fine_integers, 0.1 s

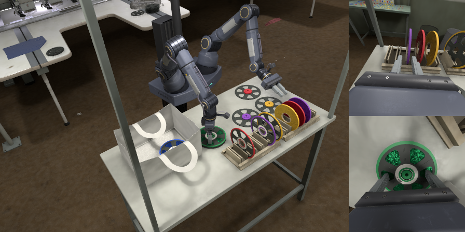R 486 -289 1, 0 0 -100, 61 -79 0, 101. L 646 137 107, 91 -16 -37, -17 -98 0, 26. Base. Camera 1232 -1085 1051, -62 47 -63, 67 73 -11
48629,-28913,126,-29721,-10164,-64,10114,64635,13740,10690,25181,-2198,16989,2564,0,0,0

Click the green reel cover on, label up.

48651,-28951,13,-29743,-10159,-24,10592,64645,13720,10675,25184,-2200,16988,2564,-2,0,1
